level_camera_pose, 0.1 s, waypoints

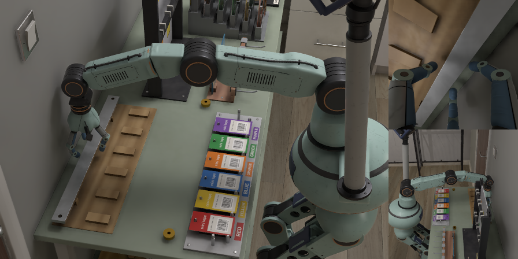R -328 1283 1297, 0 100 0, -98 0 19, 70, tips 0 -43 147, 37 21 147, -37 21 147. Base. Camera 2121, 0 68 73, 100 0 0
R418821574500600500402500519070t500500500i500500500m500500500 B500500500

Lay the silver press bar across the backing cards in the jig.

R418822574500600500402500519070t500501500
